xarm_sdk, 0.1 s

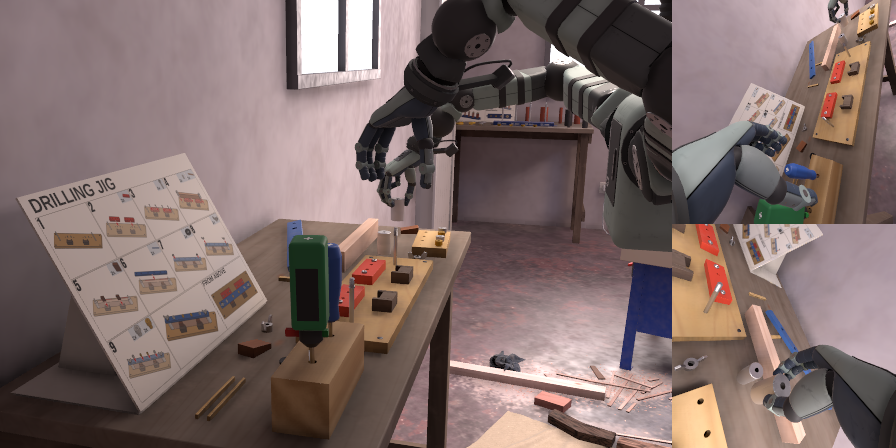R 538 -343 114, 0 0 -100, 87 50 0, 22, tips 12 22 104, 21 56 105, 6 57 105, -8 35 48. L 410 320 286, 0 0 -100, -86 51 0, 66, tips 13 0 105, 17 -79 105, 3 -79 105, -11 -79 102. Base. Camera 251 1181 432, 26 -94 -23, -96 -27 0
right.set_servo_cartesian([537.8, -342.8, 113.8, 179.9, 0.0, 119.8])
right.set_gripper_position(231)
right.move_thumb(12.4, 21.8, 104.1)
right.move_index(20.5, 55.6, 104.7)
right.move_middle(5.5, 57.1, 105.0)
right.move_ring(-8.3, 34.7, 47.9)
left.set_servo_cartesian([410.5, 320.3, 286.2, -179.9, 0.3, -120.7])
left.set_gripper_position(701)
left.move_thumb(12.9, 0.3, 104.6)
left.move_index(17.5, -78.9, 105.1)
left.move_middle(2.9, -78.7, 105.1)
left.move_ring(-10.6, -78.7, 102.4)
base.move(0.0, 0.0, 0.0)

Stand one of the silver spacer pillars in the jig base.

right.set_servo_cartesian([528.5, -294.8, 136.1, 180.0, -0.1, 119.9])
right.set_gripper_position(74)
right.move_thumb(14.6, 46.7, 95.1)
right.move_index(18.5, 42.7, 100.7)
right.move_middle(4.4, 44.1, 100.0)
right.move_ring(-8.2, 34.8, 47.7)
left.set_servo_cartesian([410.9, 320.5, 285.9, -179.9, 0.3, -120.7])
left.move_thumb(13.4, 0.4, 104.1)
left.move_index(17.5, -78.7, 105.1)
left.move_middle(2.9, -78.9, 105.1)
left.move_ring(-10.5, -78.9, 102.4)
base.move(0.1, 0.0, 0.0)
